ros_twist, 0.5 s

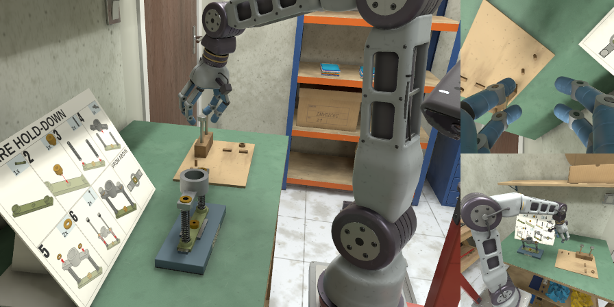R 732 -254 192, 26 -16 -95, 73 68 9, 45, tips 18 -32 147, 18 28 147, -18 28 147, -18 -28 147. Base. Camera 491 690 533, 15 -90 -42, -98 -18 3

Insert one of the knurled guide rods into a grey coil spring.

twist: {linear: {x: 0.033, y: -0.149, z: 0.018}, angular: {x: 0.06, y: 0.23, z: 0.10}}
gripper: {position: 0.037}
thumb: {thumb_x: 0.000, thumb_y: 0.009, thumb_z: 0.001}
index: {index_x: 0.000, index_y: -0.007, index_z: -0.002}
middle: {middle_x: 0.000, middle_y: -0.006, middle_z: -0.001}
ring: {ring_x: 0.000, ring_y: 0.005, ring_z: -0.002}
cmd_vel: {linear: {x: 0.000, y: 0.000}, angular: {z: 0.000}}
